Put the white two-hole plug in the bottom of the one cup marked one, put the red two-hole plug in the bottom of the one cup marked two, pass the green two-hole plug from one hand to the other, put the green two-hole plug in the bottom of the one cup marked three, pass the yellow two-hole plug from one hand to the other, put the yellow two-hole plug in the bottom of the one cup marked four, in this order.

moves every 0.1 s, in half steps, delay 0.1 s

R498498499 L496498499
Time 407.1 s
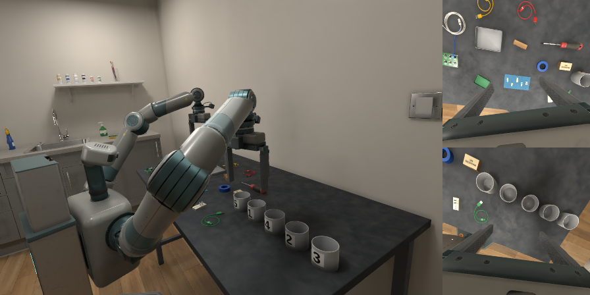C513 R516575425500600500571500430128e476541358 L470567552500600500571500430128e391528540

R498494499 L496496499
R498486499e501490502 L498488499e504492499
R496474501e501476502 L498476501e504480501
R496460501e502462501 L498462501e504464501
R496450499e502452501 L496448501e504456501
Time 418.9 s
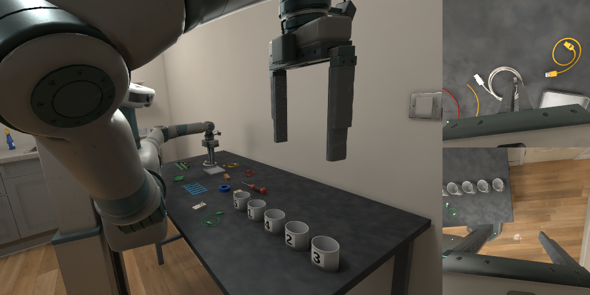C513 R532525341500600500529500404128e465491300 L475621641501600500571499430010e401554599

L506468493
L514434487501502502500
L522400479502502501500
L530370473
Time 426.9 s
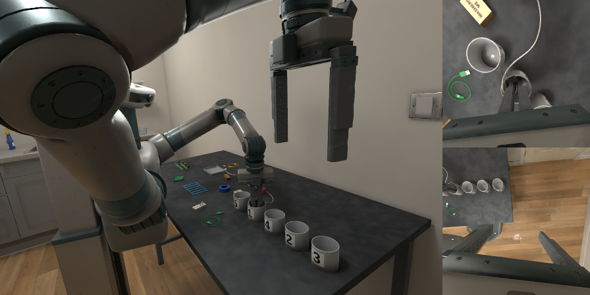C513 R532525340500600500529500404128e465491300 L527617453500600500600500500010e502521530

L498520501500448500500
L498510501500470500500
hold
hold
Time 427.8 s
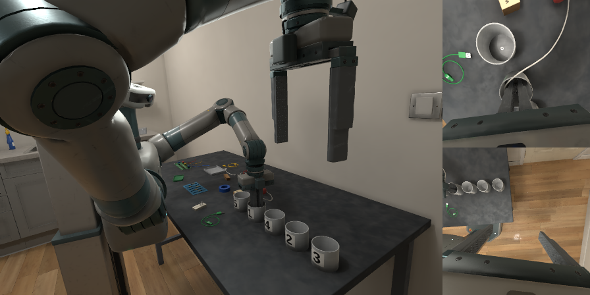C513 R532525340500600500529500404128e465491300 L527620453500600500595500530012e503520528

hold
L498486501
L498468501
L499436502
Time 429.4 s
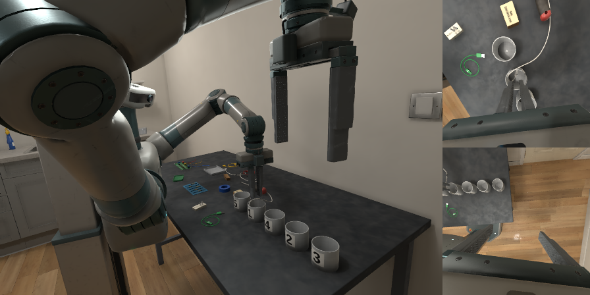C513 R532525340500600500529500404128e465491300 L527598453500600500595500530017e496509529

hold
hold
hold
L498498524500494500503
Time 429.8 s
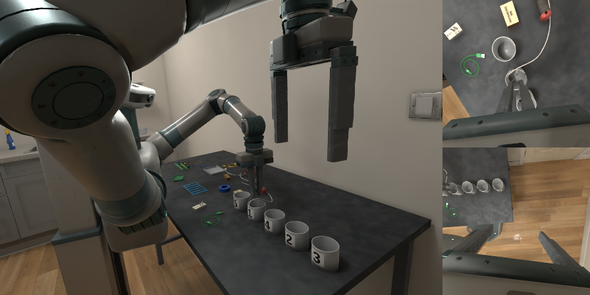C513 R532525340500600500529500404128e465491300 L527598453500600500595500530017e496509529

L499498551500488500500
L501498598498476499500
L503498631498468499500e445504601
L505500656500462500500
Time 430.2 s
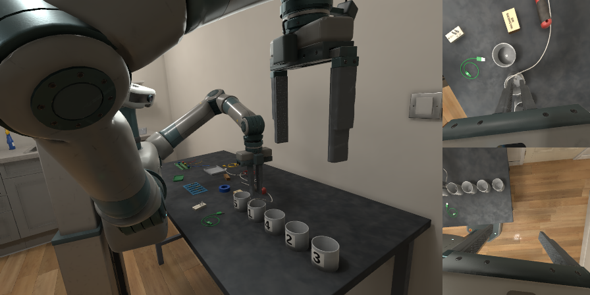C513 R532525340500600500529500404128e465491300 L527598460500600500593500536020e494510535

L504500666500458500500
L504500668502458501500
L504500668502458501500e418518603
L504502668502458501500e418520592
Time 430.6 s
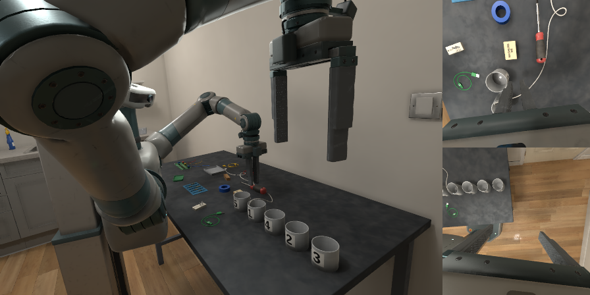C513 R532525340500600500529500404128e465491300 L528598487500600499583501556020e481512555

L506502669502458499500e418524586
L506504669502458499500e422530579
L506506669501458498500e424530569
L504508668500458500500
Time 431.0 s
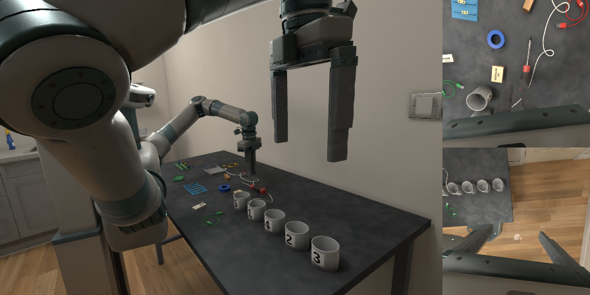C513 R532525340500600500529500404128e465491300 L530599515500600500567500575020e467516571

L504508668502458501500
L506510669502458501500
L506514669502458501500e453532537
L506520667502458501500e461530531
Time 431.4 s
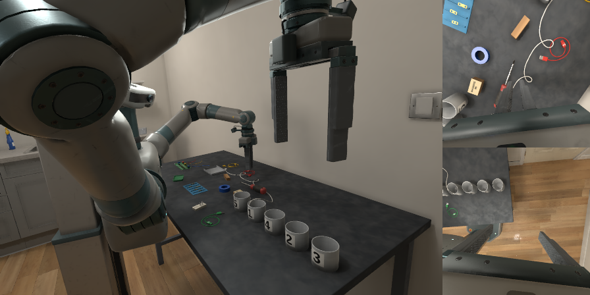C513 R532525340500600500529500404128e465491300 L531600543500600499546501589020e455522581

L506522667502458499500e471530525
L505530663502458499500e478550527
L505536656502458499500e487556526
L504538629502466499500
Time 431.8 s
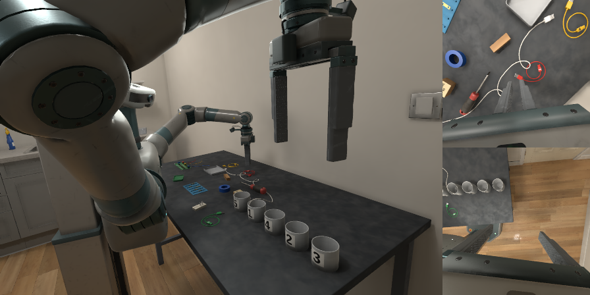C513 R532525340500600500529500404128e465491300 L532604571500600499523501597020e448528587

L504532596502474499500
L502520554
hold
L500502506502498501500
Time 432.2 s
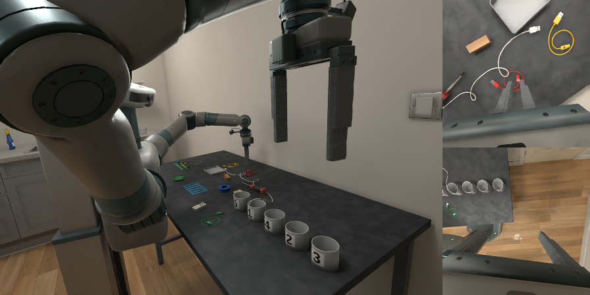C513 R532525341500600500529500404128e465491300 L533610590500600499506501600020e448535589

hold
L498498499
hold
L499504498
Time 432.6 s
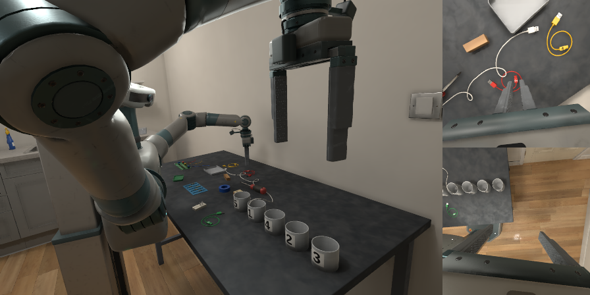C513 R532525341500600500529500404128e465491300 L533611591500600499505501600020e448535589

L502520499501502498500
L502538499500506500500
L504552501500508500500
L502552501
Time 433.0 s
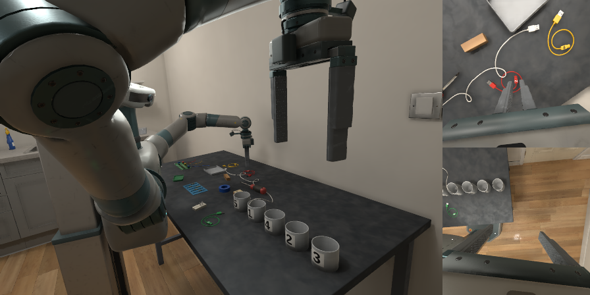C513 R532525340500600500529500404128e465491300 L533614590500600500507500600020e448536589

L500540500501504498500
L500524500
hold
L498502499502502501500
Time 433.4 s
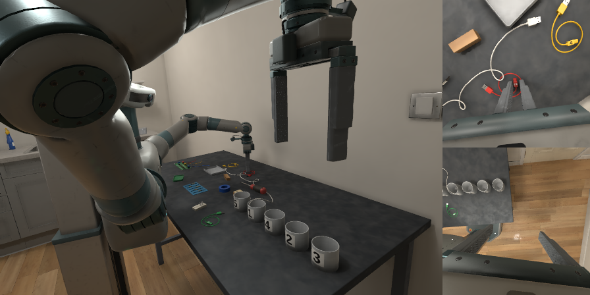C513 R532525341500600500529500404128e465491300 L534621591500600500510500600020e449539590

hold
L499500498500500500480
hold
L498500499
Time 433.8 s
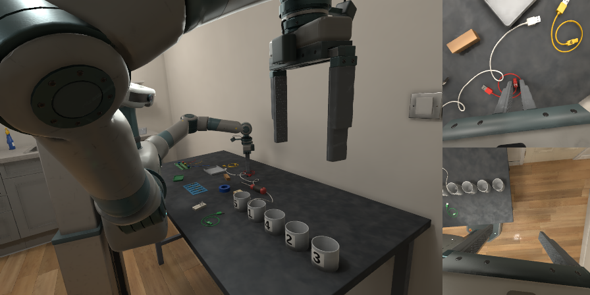C513 R532525340500600500529500404128e465491300 L534621591500600501510499599009e450540590

L498500499500500500500
hold
hold
L512482493500502500500
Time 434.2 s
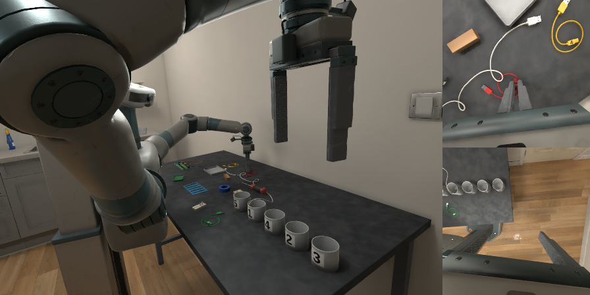C513 R532525340500600500529500404128e465491300 L534621590500600500510500599010e449540590

L527460484500508500500
L554428467500520500500
L573404449500534500500e572456453
L588392430500546500500
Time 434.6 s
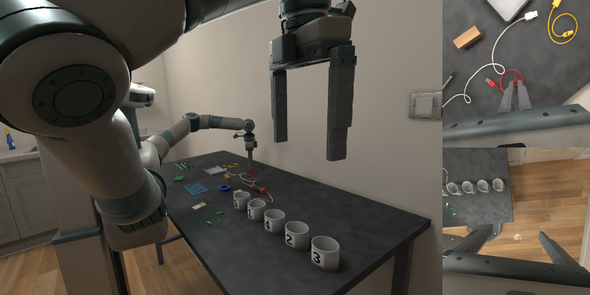C513 R532525341500600500529500404128e465491300 L539614587500600500517500599010e453538588

L594394417500554500500
L594402402500558500500
L590412391500560500500
L587422382502562499500
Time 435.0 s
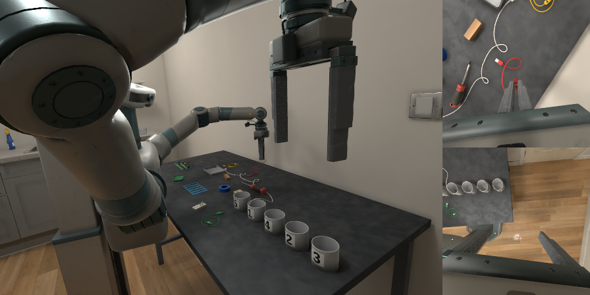C513 R532525340500600500529500404128e465491300 L555597573500600500546500589010e468530577

L583432373501562498500
L577444363500562500500e588478401
L572454358500562500500
L565462352500562500500
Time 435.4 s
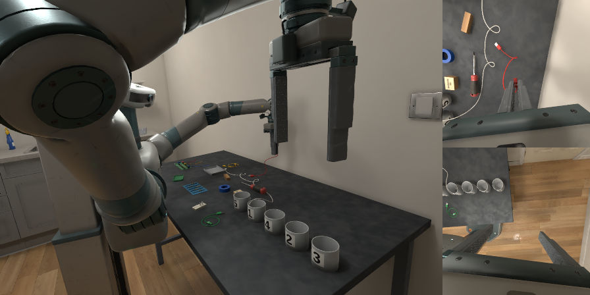C513 R532525340500600500529500404128e465491300 L569586552500600500575500567010e483525563

L560468348501560498500
L550476346500560500500
L545484342500560500500
L538490338498562499500
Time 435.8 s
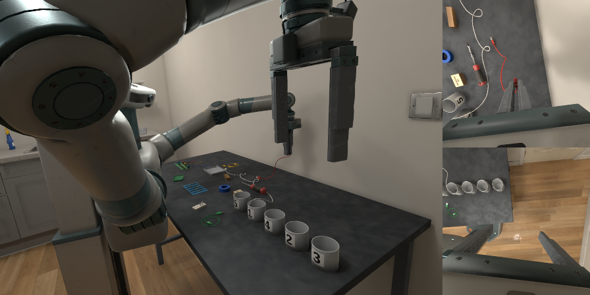C513 R532525340500600500529500404128e465491300 L580581526500600501593500536010e495523545

L530496338498562499500
L520500336498562499500e541502397
L512506336500560500500
L504512336501560498500
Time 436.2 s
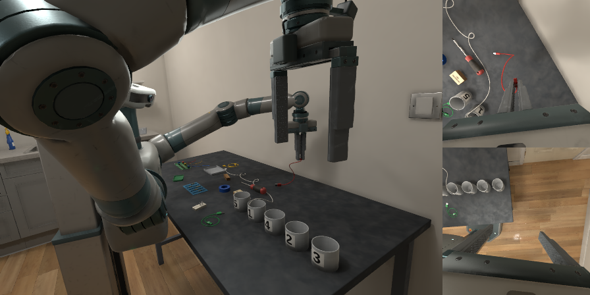C513 R532525340500600500529500404128e465491300 L585581498500600500600500501010e504524528

L495516336500560500500
L485522337498562499500
L476524339498562499500
L463526341498562499500
